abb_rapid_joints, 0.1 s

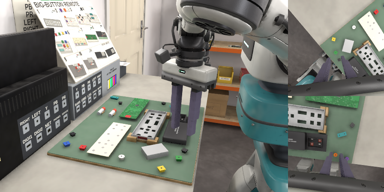R joints 97 43 -100 139 -90 83 -82, 278 -142 903, 0 0 -100, -4 -100 0, 25. L joints 121 48 -112 138 106 -77 142, 291 171 958, -1 0 -100, 85 -53 0, 40. Torso joints 347. Base. Camera 257 773 1267, 21 -91 -36, -97 -24 3
T_ROB_R: MoveAbsJ [97.4,43.3,-100.0,139.4,-90.1,82.9,-81.9], vmax, fine, tool0;
T_ROB_R: g_MoveTo 24.7;
T_ROB_L: MoveAbsJ [121.2,48.4,-111.6,138.0,106.0,-77.0,141.9], vmax, fine, tool0;
T_ROB_L: g_MoveTo 39.6;
Set_torso [347.4];
Set_base [0.0,0.0,0.0];

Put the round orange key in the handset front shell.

T_ROB_L: MoveAbsJ [117.7,49.5,-116.4,139.0,98.6,-74.3,154.2], vmax, fine, tool0;
T_ROB_L: g_MoveTo 24.9;
Set_base [-0.1,0.0,0.0];
